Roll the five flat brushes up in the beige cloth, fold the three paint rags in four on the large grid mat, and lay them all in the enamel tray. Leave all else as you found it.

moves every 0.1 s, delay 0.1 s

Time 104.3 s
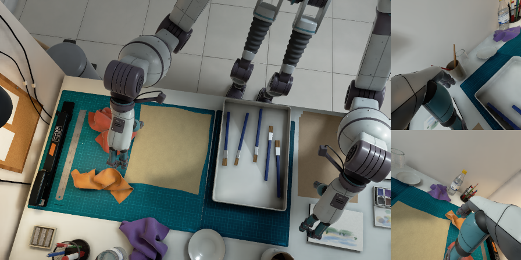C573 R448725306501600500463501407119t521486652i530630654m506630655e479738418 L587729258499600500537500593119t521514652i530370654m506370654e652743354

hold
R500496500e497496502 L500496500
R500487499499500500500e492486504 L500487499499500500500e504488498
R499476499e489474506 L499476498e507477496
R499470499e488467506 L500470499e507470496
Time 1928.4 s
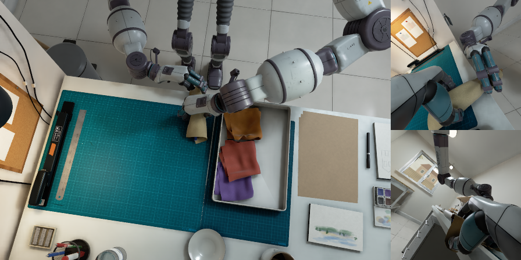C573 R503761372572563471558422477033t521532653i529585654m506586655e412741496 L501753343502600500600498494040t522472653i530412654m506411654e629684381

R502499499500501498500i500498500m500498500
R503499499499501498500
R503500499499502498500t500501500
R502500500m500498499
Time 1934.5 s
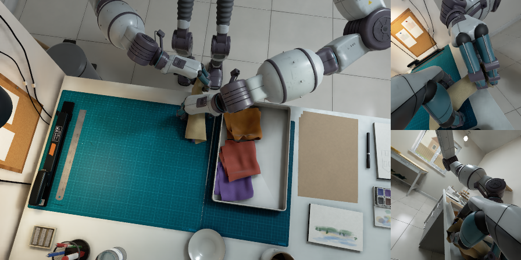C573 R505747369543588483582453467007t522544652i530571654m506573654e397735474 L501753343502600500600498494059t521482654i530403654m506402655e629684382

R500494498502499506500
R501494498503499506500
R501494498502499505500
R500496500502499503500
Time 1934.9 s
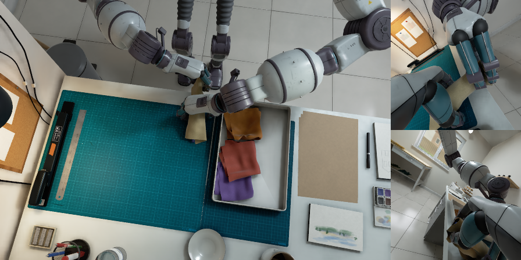C573 R505744369536592486586461467007t522544652i530571654m506573654e397734468 L501753343502600500600498494059t521482654i530403654m506402655e629684382

R500498500
hold
hold
hold
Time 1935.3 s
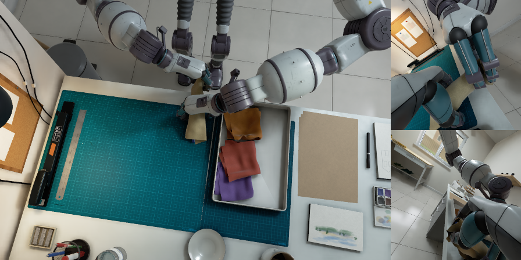C573 R505743369532594488588465467007t522544652i530571654m506573654e397734465 L501753343502600500600498494059t521482654i530403654m506402655e629684382

hold
hold
L500500500501500500500t501499500m500501500
L499500499502501501500t501496500i500504501m500503500
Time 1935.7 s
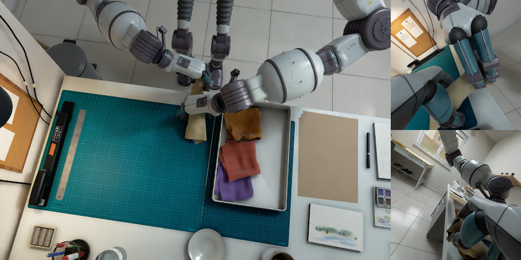C573 R505743369533594488588465467007t522544652i530571654m506573654e397734465 L501753343502600500600498494059t521482654i530403654m506402655e629684382

L499499498i500501500m500501499
L499499498502501500500i500502500m500501500
L499500499502501500500t500498500i500502500m500503500
L499500499502501500500t500495499i500505500m500504500
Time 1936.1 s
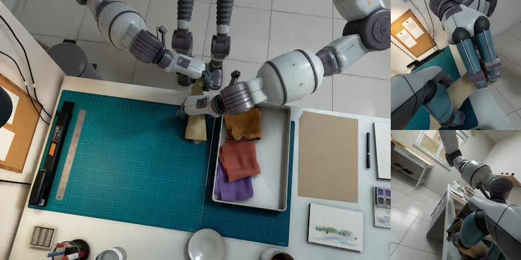C573 R505743369533594488588465467007t522544652i530571654m506573654e397734465 L501753342501600502600499492054t522479654i530404655m506404654e628684381

L499500499502501500500t500495500i500505500m500505500
L499499498502501500500t500498500i500502500m500501500
L499500499502501500500t500498500i500501500m500501500
L499500499502500500500i500503500m500502500
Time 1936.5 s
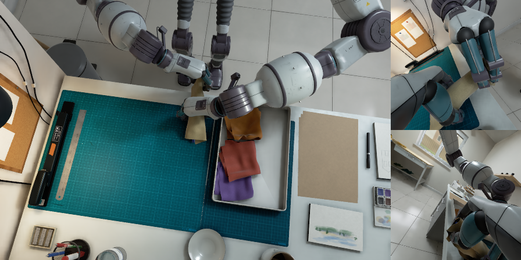C573 R505743369533594488588465467007t522544652i530571654m506573654e397734465 L500753342501600505600499491045t522474653i530409655m506409654e627684380

L499500499502500500500t499496500i500505500m500505500
Lt499496500i500505500
L500500500501500500500t500496500i500504500m500505500
L500500500501500500500m500501500
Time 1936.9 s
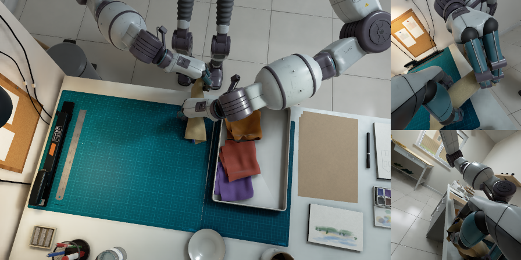C573 R505743369533594488588465467007t522544652i530571654m506573654e397734465 L500753342501600507600499491038t521471653i530414655m506413654e626685380

L500500500502500500500t500498500i500502500
Lt500498500i500502500m500501500
L500500499501500500500t500498500
L500500499501500500500t500498500i500502500
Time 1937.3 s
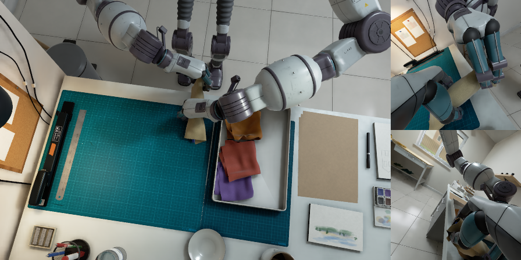C573 R505743369533594488588465467007t522544652i530571654m506573654e397734465 L500753342501600509600500491033t521469653i530417655m506414654e625685379

L500500500502500500500t500497500m500501500
L500500500i500502500m500502500
L500500500501500499500t500498499
L500500500501500499500t500498499i500502499m500502500
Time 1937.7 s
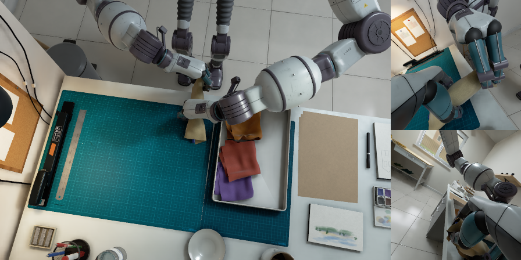C573 R505743369533594488588465467007t522544652i530571654m506573654e397734465 L500753341501599511600500490028t522466653i530418655m506416654e625685379

L500500500502500500500i500502500
Li500502500m500501500
L500500499501500500500
hold
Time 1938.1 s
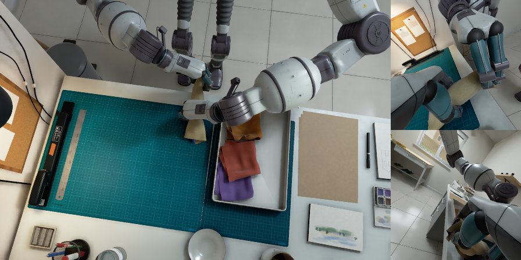C573 R505743369533594488588465467007t522544652i530571654m506573654e397734465 L500753342502599513600500490024t522464652i529420655m506418654e624685379

hold
hold
hold
hold
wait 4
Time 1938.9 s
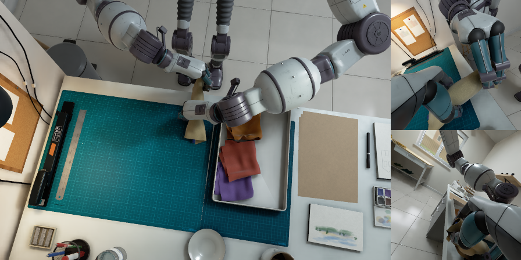C573 R505743369533594488588465467007t522544652i530571654m506573654e397734465 L500753341502599514600499490024t522464652i529421655m506418654e624685379

hold
hold
hold
hold
hold
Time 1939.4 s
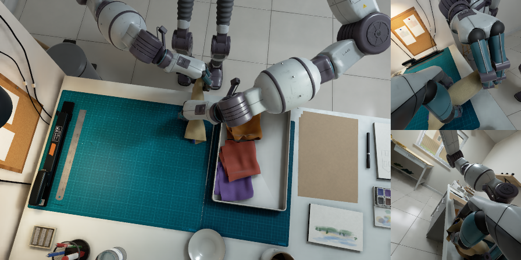C573 R505743369533594488588465467007t522544652i530571654m506573654e397734465 L500753341502599514600499490024t522464652i529421655m506418654e624685379

hold
L500499500
hold
hold
hold
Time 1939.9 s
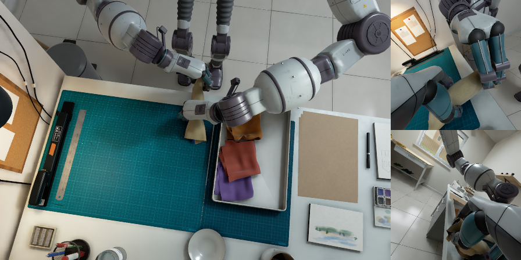C573 R505743369533594488588465467007t522544652i530571654m506573654e397734465 L500753341502599514600499490024t522464652i529421655m506418654e624685379

hold
hold
hold
hold
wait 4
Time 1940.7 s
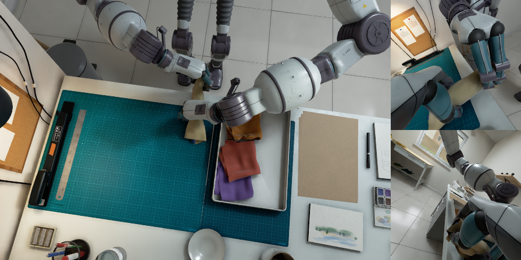C573 R505743369533594488588465467007t522544652i530571654m506573654e397734465 L500753341502599514600499490024t522464652i529421655m506418654e624685379

L500500501499500500500
L500499502t500499500m500501500
L500499502499500500500
L500499502498500500500i500501499
L500499502t500498500m500501500
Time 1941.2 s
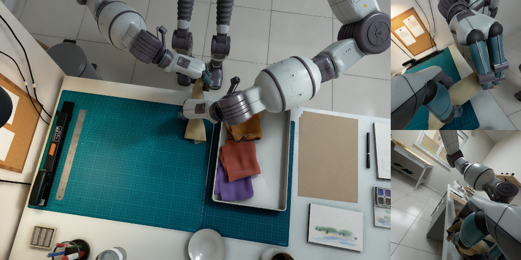C573 R505743369533594488588465467007t522544652i530571654m506573654e397734465 L500753342502599512600499490023t522463652i529421655m506419654e624685379

L500499503498500501500i500501500
hold
Li500501500
Li500502500m500501500
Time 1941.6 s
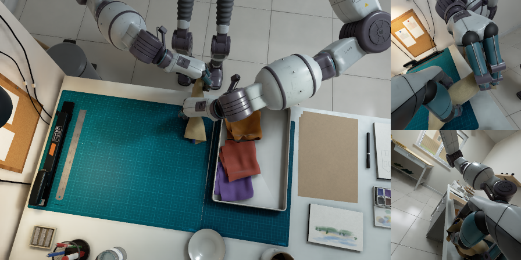C573 R505743369533594488588465467007t522544652i530571654m506573654e397734465 L500752343501600510600500491021t522462652i529422654m506419654e626685380

hold
L500499500t500499500
Lm500501500
hold
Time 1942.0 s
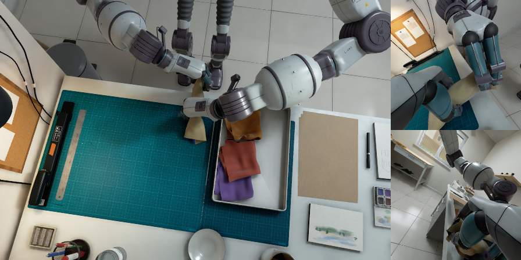C573 R505743369533594488588465467007t522544652i530571654m506573654e397734465 L500752343501599510600500491020t522462652i529423654m506420654e626685380

Lt500499500i500502500
hold
Lt500498500m500501500
Li500502499
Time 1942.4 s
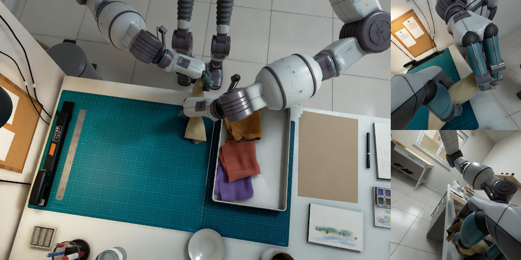C573 R505743369533594488588465467007t522544652i530571654m506573654e397734465 L500752343501599510600500491019t522461653i529423655m506421654e626685380

Lm500501500
Lm500501500
hold
hold
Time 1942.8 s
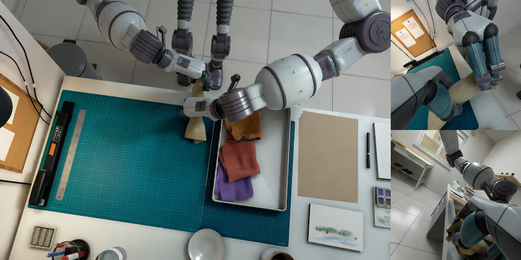C573 R505743369533594488588465467007t522544652i530571654m506573654e397734465 L500752343501599510600500491017t522460653i529424654m506422654e626685380

hold
Lt499498500
hold
Li500502500
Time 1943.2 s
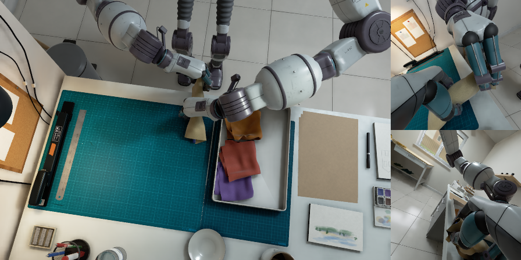C573 R505743369533594488588465467007t522544652i530571654m506573654e397734465 L500752343501599510600500491017t522460653i529424654m506422654e626685380

Lm500501500
hold
Lt500498500i500502500m500502500
hold
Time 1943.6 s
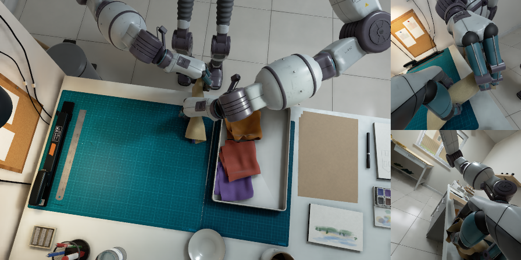C573 R505743369533594488588465467007t522544652i530571654m506573654e397734465 L500752343501599510600500491015t521459653i529425654m506423654e626685380

Lt500498499i500502499
Lt500497499i500503499m500502499
hold
hold
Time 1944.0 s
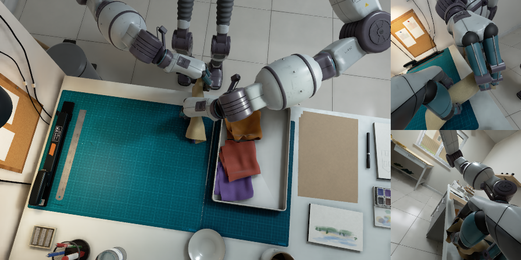C573 R505743369533594488588465467007t522544652i530571654m506573654e397734465 L500752343501599510600500491013t522458653i529426654m506424654e626685380

hold
hold
hold
L500498500
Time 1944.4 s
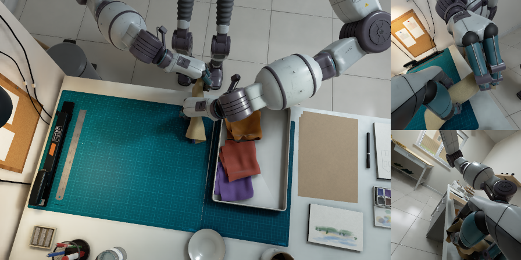C573 R505743369533594488588465467007t522544652i530571654m506573654e397734465 L500752343501599510600500491011t522458652i529427654m506425654e626685380

L500496499
L500495499
L500496500499500500500
L500496500
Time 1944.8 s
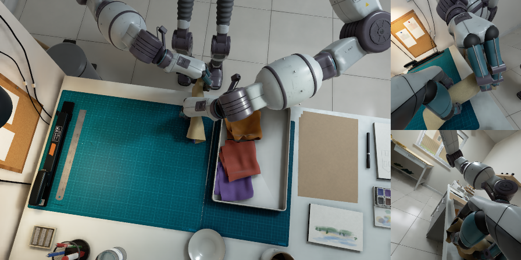C573 R505743369533594488588465467007t522544652i530571654m506573654e397734465 L500751342501600510600500491011t522458652i529427654m506425654e626684379

L500496500
L500496499
L500496499
L500495499499500500500
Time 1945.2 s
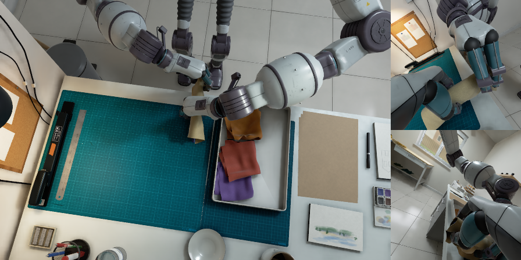C573 R505743369533594488588465467007t522544652i530571654m506573654e397734465 L500749342501600509600500491011t522458652i529427654m506425654e626684379

L500495500498500500500
L500495500
R500501500 L500496500499500500500
L500496499498501501500
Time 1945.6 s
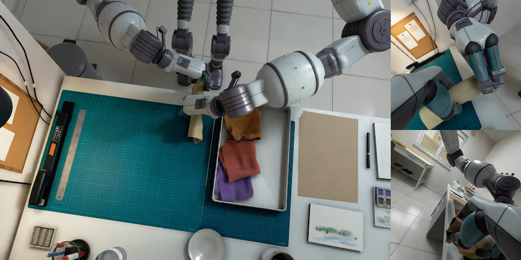C573 R505743369533594488588465467007t522544652i530571654m506573654e397734465 L500748342501600507600499491011t522458652i529427654m506425654e627683379

L500495499
L501495500499500500500
L501495500499500500500
L500496500498500500500
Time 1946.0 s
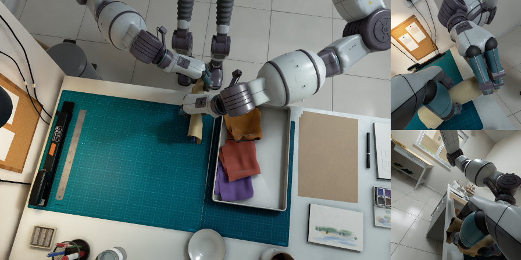C573 R505743369533594488588465467007t522544652i530571654m506573654e397734465 L500746342501600505600500490011t522457652i529427654m506425654e627682379

R500501500 L500496499
L500497500
hold
hold
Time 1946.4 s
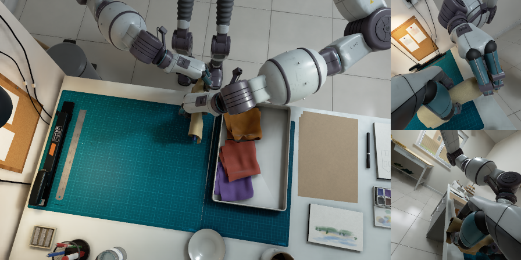C573 R505744369533594488588465467007t522544652i530571654m506573654e397734465 L500744341501600503600500490011t522457652i529427654m506425654e628682379

hold
hold
hold
hold
hold
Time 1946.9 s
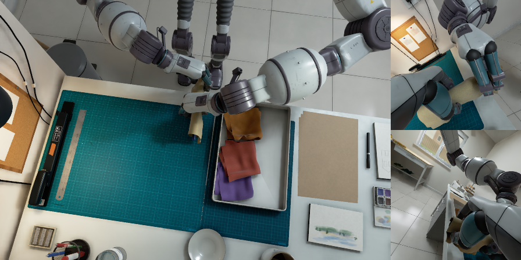C573 R505744369533594488588465467007t522544652i530571654m506573654e397734465 L500744341501600503600500490011t522457652i529427654m506425654e628682379

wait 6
R499497500 L500496499499500500500e502495498
R499494499500499501500 L500493499
R499492499500498501500 L500490499498501500500
R499493499500498500500 L500491500
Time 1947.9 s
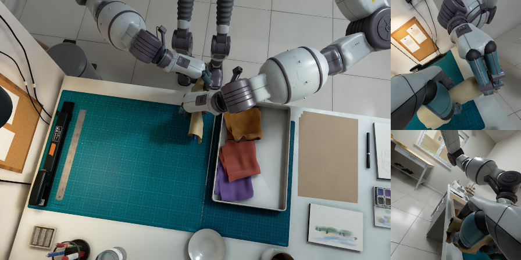C573 R505742368532594488588466468007t522544652i530571654m506573654e397734464 L500742341501600502600500490011t522457652i529427654m506425654e628680379

R499493499 L501491499498501501500
R500493499500498500500 L501491498
R502492497 L503490497
R505492495 L505490496
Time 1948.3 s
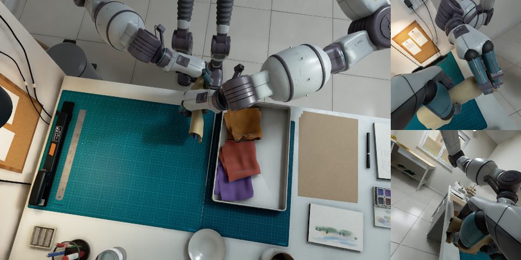C573 R505739368532594489589466470007t522544652i530571654m506573654e396733462 L500739341500600500599500489011t522457652i529427654m506425654e629679379

R506491494 L507490495
R507491495 L507490495
R506491496 L507489495
R507491495 L506490495
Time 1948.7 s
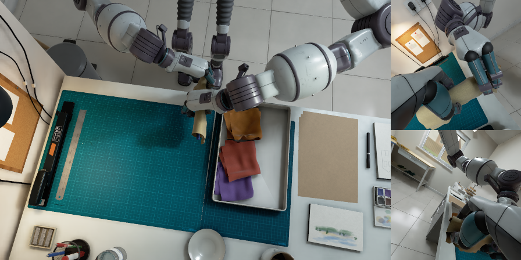C573 R507736366532594489589466470007t522545652i530571654m506572654e398733457 L503735339500600500599500489011t522457652i529427654m506425654e631677379

R509493493 L508492493
R511496492 L511496492
R512498491 L513497491
R513497491 L513497491
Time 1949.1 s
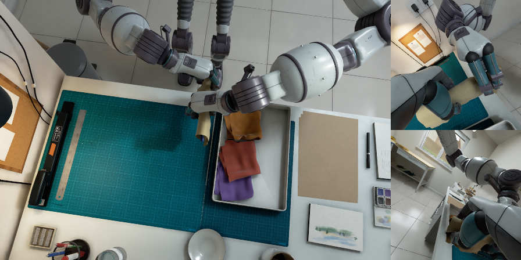C573 R510733363532594489589466470007t522545652i530571654m506572654e401734452 L506732336500600500599500489011t522457652i529427654m506425654e633675379

R513497491 L513497491
R512497492 L512497491
R512498491 L512496491e505493501
R513498491 L512496491
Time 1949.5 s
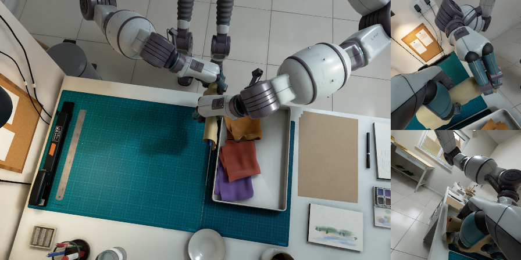C573 R516732359532594489589466470007t522545652i530571654m506572654e405734447 L511731332500600500599500489011t522457652i529427654m506425654e635674381

R513498491 L513498491
R513499490 L514500491
R513499490 L514500490
R513500490500501501500 L513500490
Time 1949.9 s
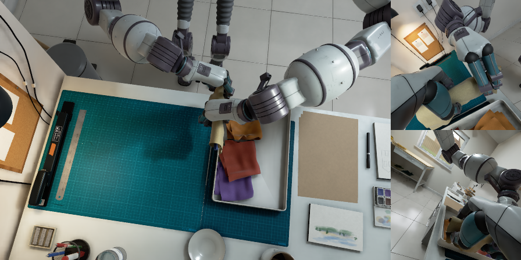C573 R522731355532594489589466470007t522545652i530571654m506572654e410735442 L517730328500600500599500489011t522457652i529427654m506425654e637672382

R513500490 L513500490
R513500490500500501500 L513500490
R513500491 L513499490
R513500490500500501500 L513499490
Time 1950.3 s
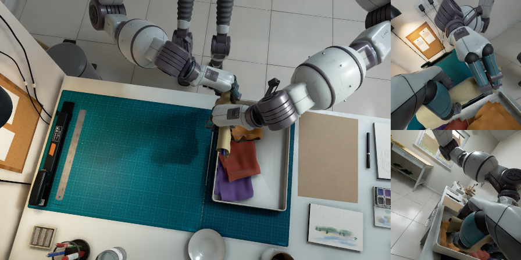C573 R527732351531595490590467470007t522545652i530571654m506572654e415735437 L522730324500600500599500489011t522457652i529427654m506425654e639671383

R513499490500500501500 L513499490
R513499490500500501500 L513500491
R513500491500500501500 L513501491e503495501
R513500490 L513500490
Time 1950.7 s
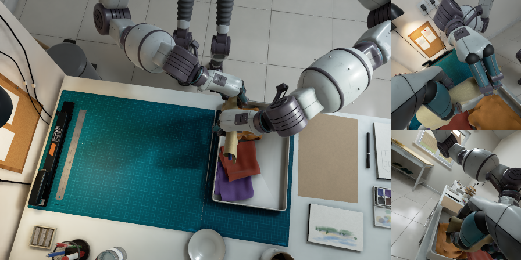C573 R533731347530595490590469470007t522545652i530571654m506572654e420735431 L528730320500600500599500489011t522457652i529427654m506425654e640670384

R514500490500500501500 L513499490
R513500490 L514500490
R513500490500500501500 L514500490
R513499490 L513500490
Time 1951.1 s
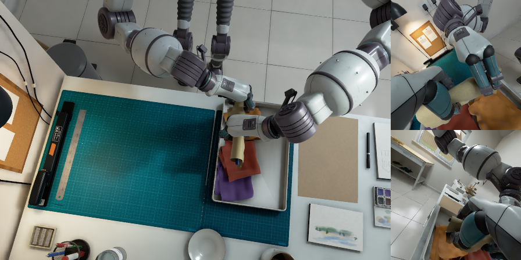C573 R537732344528595490591470470007t522545652i530571654m506572654e425734427 L532730316500600500599500489011t522457652i529427654m506425654e641669385

R513500490500500501500e506494484 L513500490
R513499490500501501500e499489480 L513499490
R513499490500501501500e499488480 L513499490
R513500490500500501500e499487481 L513499490
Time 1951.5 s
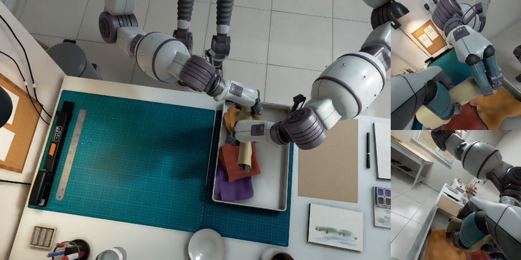C573 R543731339527596491591472469006t522545652i530571654m506572654e428731420 L539730312499600500599501489011t522457652i529427654m506425654e642669385

R513502490e498486480 L513501491500501499500
R512501489500500501500e502488482 L513502490500500498500
R512503490501500501500e508493486 L511503490
R513503490501500501500e513496489 L512503490499500498500
